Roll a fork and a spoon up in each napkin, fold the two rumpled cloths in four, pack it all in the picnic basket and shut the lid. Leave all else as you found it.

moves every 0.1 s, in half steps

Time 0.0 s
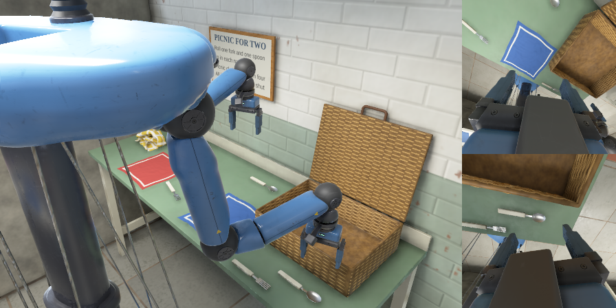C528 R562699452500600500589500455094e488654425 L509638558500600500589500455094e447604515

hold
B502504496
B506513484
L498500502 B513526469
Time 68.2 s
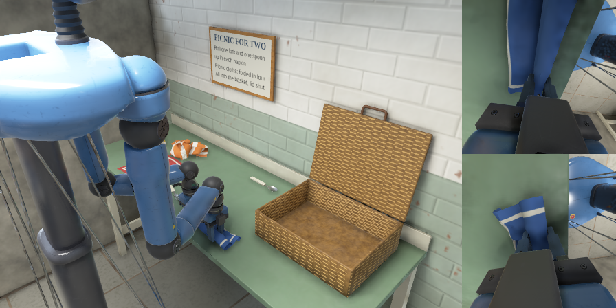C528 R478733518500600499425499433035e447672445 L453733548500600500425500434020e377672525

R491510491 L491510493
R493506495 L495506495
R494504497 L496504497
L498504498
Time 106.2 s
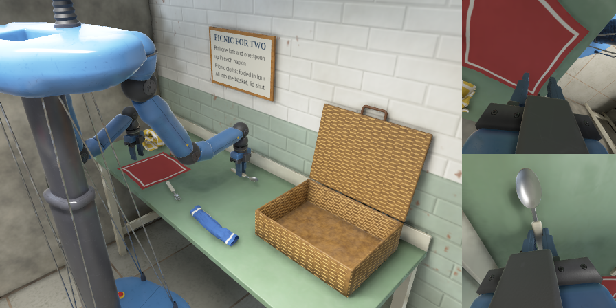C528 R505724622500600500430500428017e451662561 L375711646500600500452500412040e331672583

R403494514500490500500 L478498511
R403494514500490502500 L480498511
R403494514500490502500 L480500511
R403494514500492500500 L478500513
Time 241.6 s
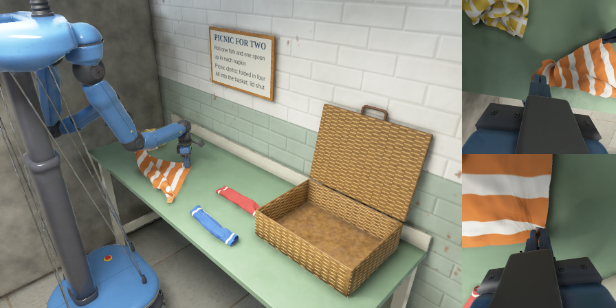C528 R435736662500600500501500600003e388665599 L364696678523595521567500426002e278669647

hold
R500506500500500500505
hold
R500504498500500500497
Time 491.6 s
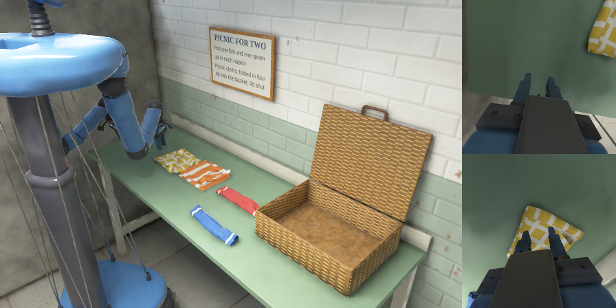C528 R398717686501600503529496596038e388680607 L345708693517596522568505427033e291683622

R505512495500534500500
R503512494500534500500
R503510492498534502500
R503510492498534502500
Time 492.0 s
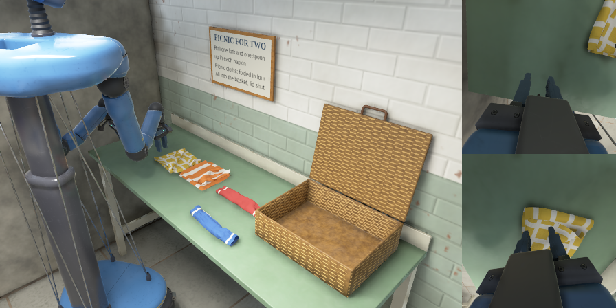C528 R399720684501600502553497585038e389680606 L345708693517596522568505427033e291683622

R503512494500536502500
R503514494500534502500
R503516492498532502500
R503520494498532502500
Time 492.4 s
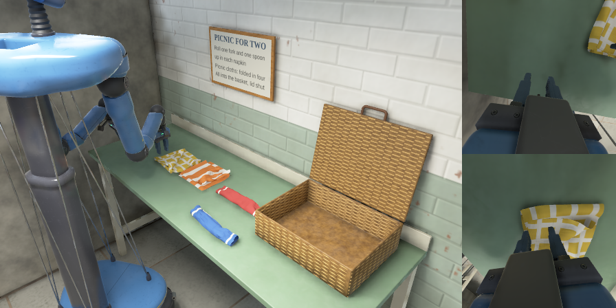C528 R400723683501600501574499568038e389681605 L345708693517596522568505427033e291683622

R503524496500528500500
R503528494500524502500
R501528496498518502500
R500524498498512500500
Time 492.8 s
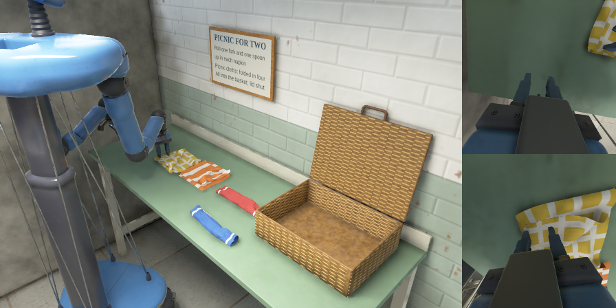C528 R400729682500600500583500555038e389681604 L345708693517596522568505427033e291683622

R500520500500506500500
R500518498
R500514500
R500508500
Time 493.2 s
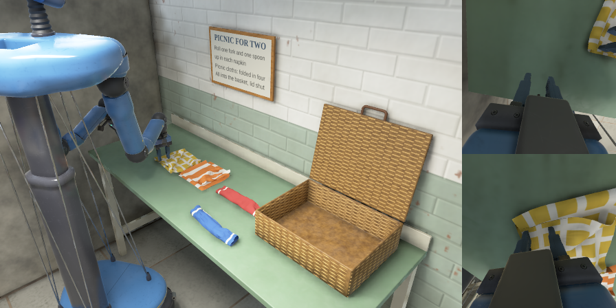C528 R400733682500600500585500553038e389681603 L345708693517596522568505427033e291683622

hold
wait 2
R500500500
R500502500
hold
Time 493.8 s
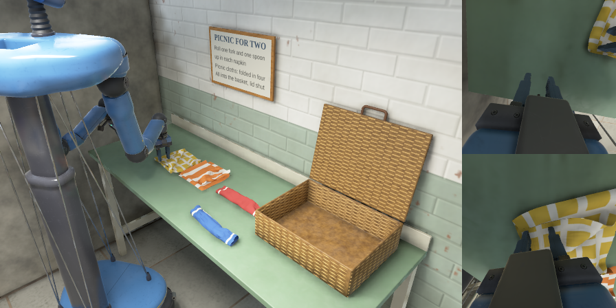C528 R400734682500600500585500553038e389681603 L345708693517596522568505427033e291683622

hold
R500502500
hold
hold
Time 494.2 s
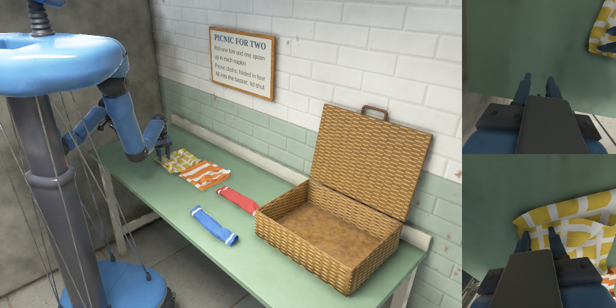C528 R400734682500600500585500553038e389681603 L345708693517596522568505427033e291683622

R500502500
R500502500500500500497
hold
R500500500500500500505
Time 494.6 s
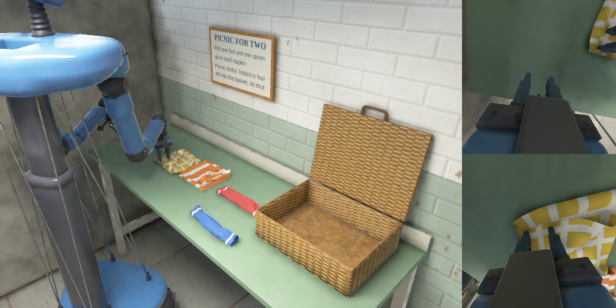C528 R400734682500600500585500553038e389681603 L345708693517596522568505427033e291683622

R500502500
R500502500500500500497
hold
R500502500
hold
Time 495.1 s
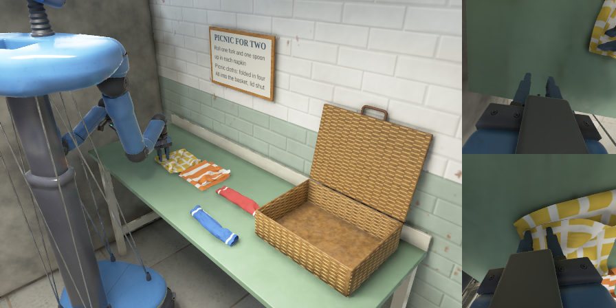C528 R400735682500600500585501553030e389681603 L345708693517596522568505427033e291683622

R500502500502500500496
hold
hold
R500504500
R500504500500500500495
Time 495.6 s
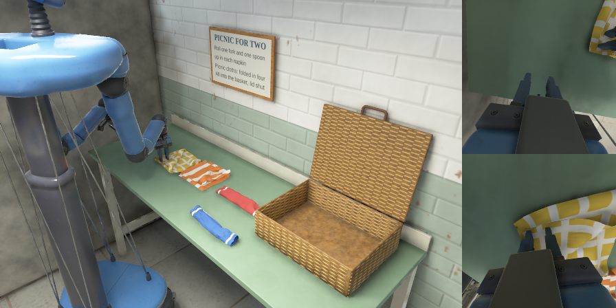C528 R400735682499600500585500553027e389681603 L345708693517596522568505427033e291683622

hold
hold
hold
R502502498500500498495
hold
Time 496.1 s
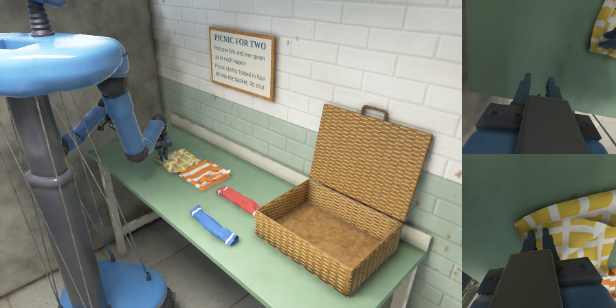C528 R400735682500600500585500553017e389681603 L345708693517596522568505427033e291683622

R500504500
hold
R500502500498500500496
hold
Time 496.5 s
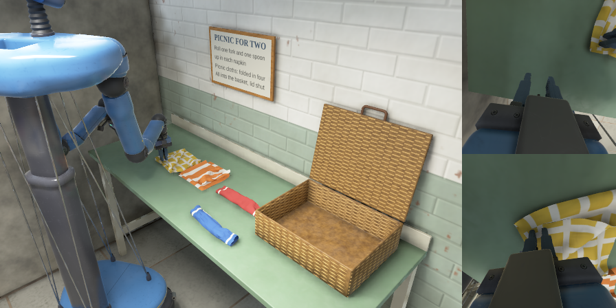C528 R400735682500600500585500553013e389681603 L345708693517596522568505427033e291683622

R502504500500500500500
hold
R500504500500500500496
hold
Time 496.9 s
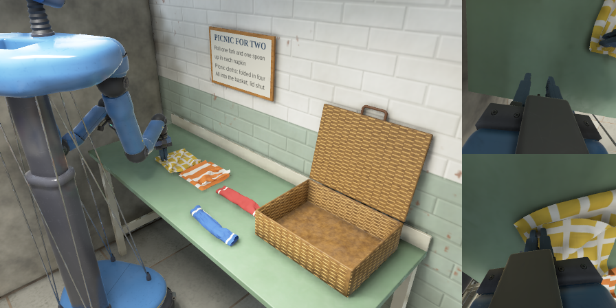C528 R400735682500600500585500553009e389681603 L345708693517596522568505427033e291683622

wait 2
R500504498500500500497
hold
R500504500500500500506
hold
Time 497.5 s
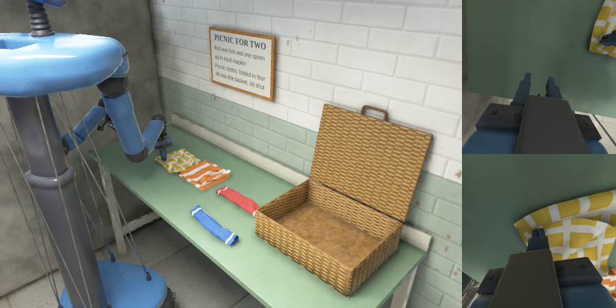C528 R400735682500600500585500553001e389681603 L345708693517596522568505427033e291683622

R500504498500500500497
R500504498500500500497
hold
hold
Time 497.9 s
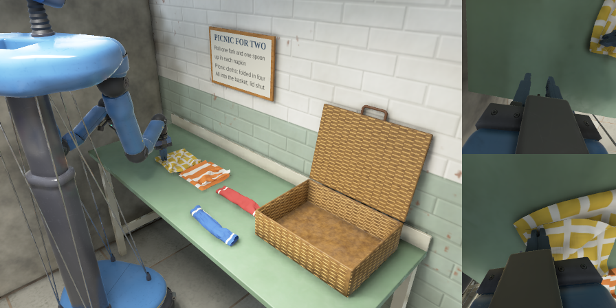C528 R400735682500600501585500553005e389681603 L345708693517596522568505427033e291683622

R500504498500500500505
R500504500500500500490
hold
hold
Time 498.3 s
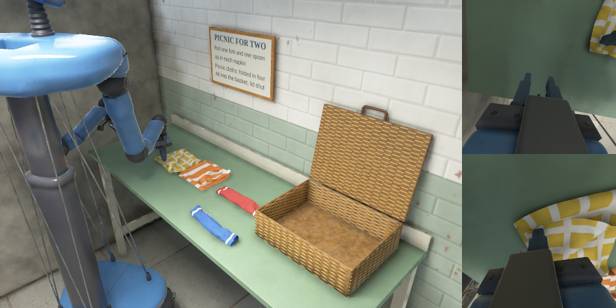C528 R400735682500600501585500553000e389681603 L345708693517596522568505427033e291683622

hold
hold
hold
R502506498
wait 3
R500504498
R497504495
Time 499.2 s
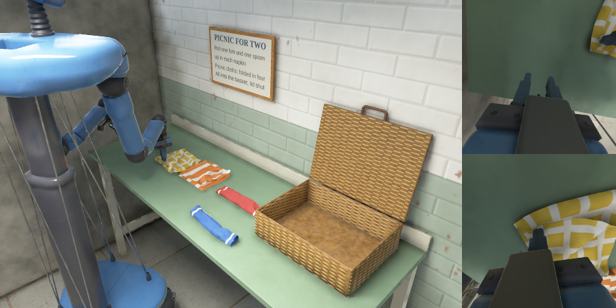C528 R400735682500600501585500553000e389681603 L345708693517596522568505427033e291683622

R493504493
R489504492
R487504490
R487502490
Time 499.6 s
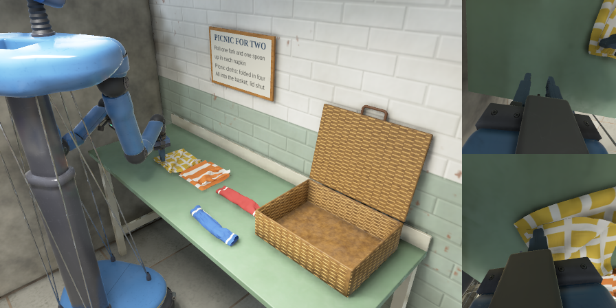C528 R398735681500600501585500553000e388682601 L345708693517596522568505427033e291683622

R489502492
R495504495
hold
hold
R498498498 L502500498
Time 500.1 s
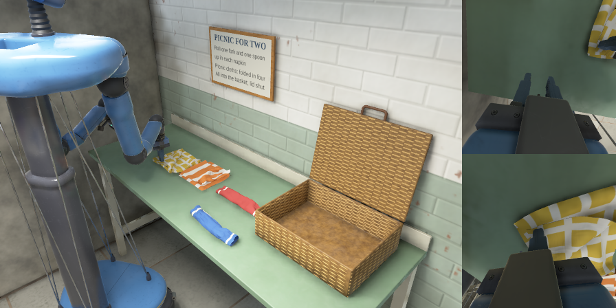C528 R397735680500600501585500553000e388682600 L345708693517596522568505427033e291683622

R500492498498498500510 L505502497
R502484500498496500507 L505504495
R502474502500496500509 L507504491
R502470502500496500500 L510504489498500502500
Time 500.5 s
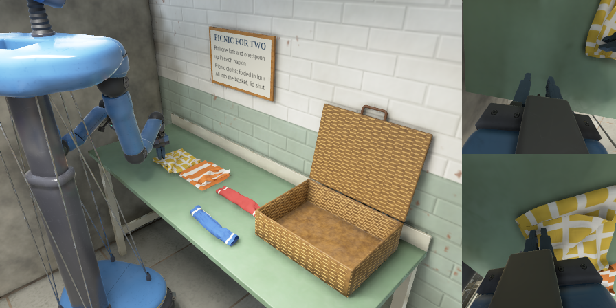C528 R397730680500600500583500555010e388682601 L347709692517596522568505427033e291683621

R503470505500494500500 L512504490
R507472507498490500507 L511504492498498500500
R510476512498484500509 L513506492
R514482518500476500500 L515506494498500500500
